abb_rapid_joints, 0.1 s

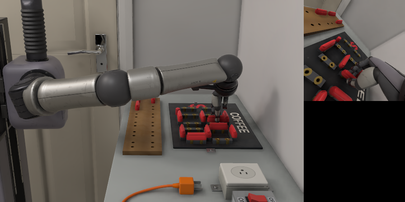R joints 108 34 75 55 -41 -78 -64, 591 -123 24, -2 2 -100, 15 99 2, 8, tips 10 26 104, 20 47 106, 5 48 105, -9 37 47. Torso joints 601. Base. Camera 364 -1133 426, 3 94 -33, 100 -3 0
MoveAbsJ [107.6,34.1,75.1,54.7,-41.2,-77.7,-64.0], vmax, fine, tool0;
g_MoveTo 8.4;
Set_thumb [10.2,26.5,104.4];
Set_index [20.0,46.6,105.8];
Set_middle [5.4,48.4,104.8];
Set_ring [-9.0,36.6,46.6];
Set_torso [601.0];
Set_base [0.0,0.0,0.0];

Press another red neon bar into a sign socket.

MoveAbsJ [106.8,34.1,74.8,54.7,-41.2,-77.2,-64.5], vmax, fine, tool0;
g_MoveTo 0.0;
Set_thumb [13.4,47.4,96.5];
Set_index [17.7,35.9,101.8];
Set_middle [4.6,38.9,100.2];
Set_ring [-9.0,36.6,46.7];
Set_base [-0.2,0.1,0.0];
